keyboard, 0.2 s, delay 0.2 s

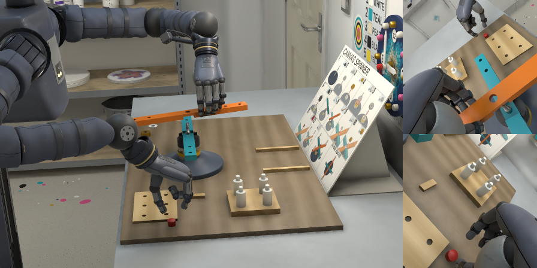R -89 659 1310, 0 100 0, 94 0 33, 19, tips 15 23 124, 15 70 125, 6 44 75, -10 40 67, -22 39 59. L -21 550 1636, -3 100 1, -7 -1 100, 21, tips 16 -29 124, 20 -65 126, 3 -64 125, -12 -62 121, -28 -59 109. Base. Camera 1569, -2 35 94, 100 4 0

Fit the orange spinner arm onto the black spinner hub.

L> a1 f10 s2 e3 j1 x15
